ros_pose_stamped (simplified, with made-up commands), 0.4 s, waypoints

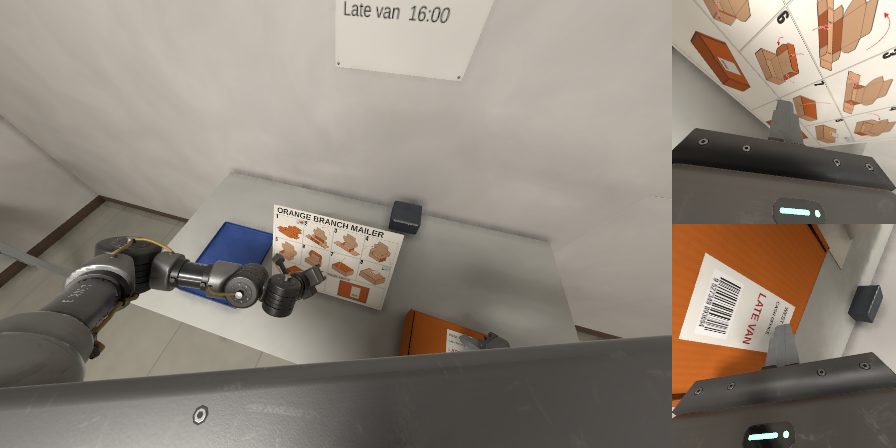R 207 -384 902, 60 23 -77, 72 27 64, 0. L 418 35 959, 57 -34 -75, 15 -85 50, 0. Base. Head -4 54. Camera 124 -5 1617, 59 -4 -81, -7 -100 0
right_pose: {position: {x: 0.2072, y: -0.3838, z: 0.9015}, orientation: {x: 0.535, y: 0.773, z: 0.281, w: 0.194}}
right_gripper: {position: 0.0000}
left_pose: {position: {x: 0.4178, y: 0.0347, z: 0.9588}, orientation: {x: 0.923, y: 0.147, z: 0.271, w: 0.228}}
left_gripper: {position: 0.0000}
base: {forward: 0.0000, left: 0.0000, turn_left: 0.000}
head: {pan: -0.068, tilt: 0.941}

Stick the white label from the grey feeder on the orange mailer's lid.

right_pose: {position: {x: 0.2062, y: -0.3850, z: 0.9141}, orientation: {x: 0.535, y: 0.773, z: 0.281, w: 0.194}}
left_pose: {position: {x: 0.4177, y: 0.0348, z: 0.9590}, orientation: {x: 0.923, y: 0.147, z: 0.271, w: 0.228}}
base: {forward: 0.0001, left: 0.0000, turn_left: 0.000}
